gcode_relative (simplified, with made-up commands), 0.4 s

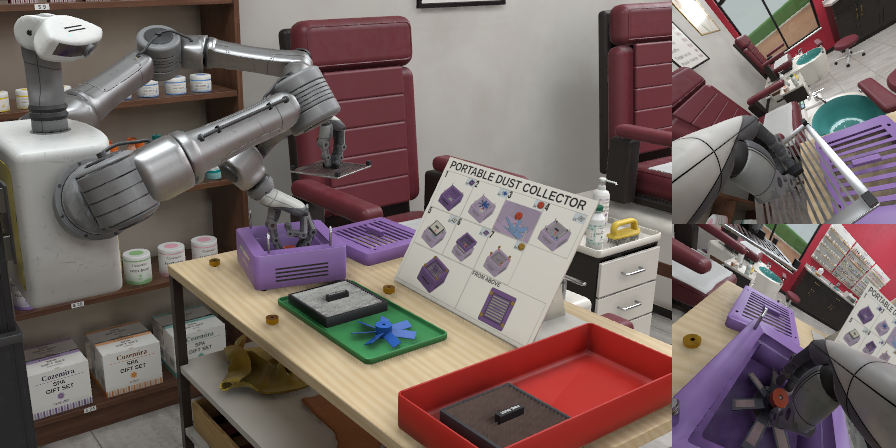R 572 77 63, 0 0 -100, 94 -35 0, 32, tips 15 27 134, 26 75 135, 7 75 135, -11 43 71. L 780 219 204, 0 0 -100, -94 -34 0, 7, tips 16 -38 134, 26 -61 135, 6 -60 135, -11 -47 60. Base. Camera -277 -1427 669, 52 80 -31, 84 -55 -1

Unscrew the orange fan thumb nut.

T1 G91 G1 X0.2 Y0.4 Z-0.2 A-0.1 B0.0 C-44.4 S31.6
T2 G91 G1 X0.0 Y0.4 Z-0.1 A0.0 B0.0 C0.0 S0.0
